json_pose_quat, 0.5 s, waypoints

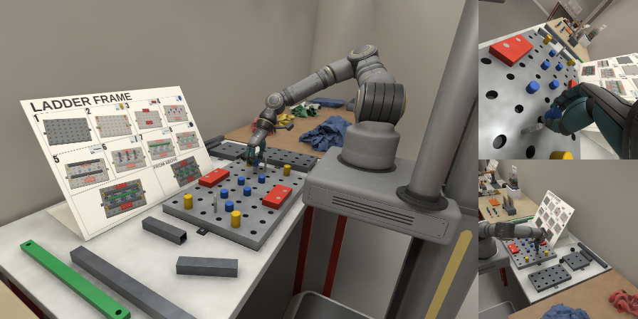R 400 -7 47, 0 0 -100, 26 97 0, 17, tips 13 24 104, 20 53 105, 5 53 106. Base. Camera 35 748 388, 46 -81 -37, -86 -51 3
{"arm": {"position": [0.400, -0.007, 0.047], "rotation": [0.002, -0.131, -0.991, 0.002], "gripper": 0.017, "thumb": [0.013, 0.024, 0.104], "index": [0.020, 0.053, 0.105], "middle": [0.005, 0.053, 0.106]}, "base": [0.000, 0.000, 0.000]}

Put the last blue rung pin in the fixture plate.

{"arm": {"position": [0.399, -0.008, 0.035], "rotation": [-0.003, -0.131, -0.991, -0.006], "gripper": 0.002, "thumb": [0.014, 0.039, 0.099], "index": [0.019, 0.046, 0.103], "middle": [0.005, 0.044, 0.102]}}
